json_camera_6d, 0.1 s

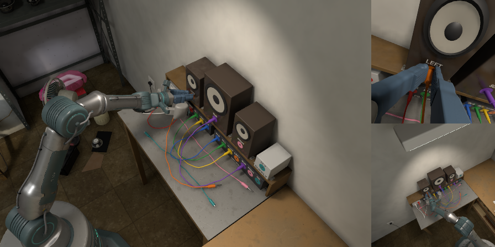R 21 -126 1381, 83 -13 55, 52 56 -65, 12. Base. Camera 1167, -3 -62 -78
{"arm": {"position": [0.021, -0.126, 1.381], "rotation": [0.221, -0.817, -0.533, 0.518, 0.561, -0.645], "gripper": 0.012}, "base": [0.000, 0.000, 0.000]}

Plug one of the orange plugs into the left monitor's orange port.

{"arm": {"position": [0.022, -0.126, 1.380], "rotation": [0.215, -0.813, -0.542, 0.511, 0.566, -0.647], "gripper": 0.027}, "base": [0.000, 0.000, 0.000]}
